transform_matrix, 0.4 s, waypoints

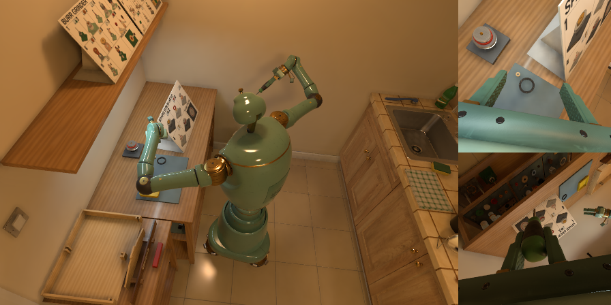R 354 -507 1135, 30 68 -67, -51 71 49, 29. L 552 230 1011, 46 -28 -84, -53 -85 -1, 85. Camera -415 776 2195, 40 -50 -77, -72 -69 7
right matrix: -0.807 -0.506 0.304 0.354 -0.189 0.709 0.679 -0.507 -0.559 0.491 -0.668 1.135; gripper: 0.029
left matrix: 0.710 -0.530 0.464 0.552 -0.447 -0.848 -0.285 0.230 0.544 -0.005 -0.839 1.011; gripper: 0.085

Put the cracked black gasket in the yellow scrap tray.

right matrix: -0.807 -0.507 0.304 0.354 -0.189 0.708 0.680 -0.507 -0.560 0.491 -0.667 1.135; gripper: 0.000
left matrix: 0.722 -0.550 0.419 0.559 -0.475 -0.835 -0.278 0.229 0.502 0.002 -0.865 0.841
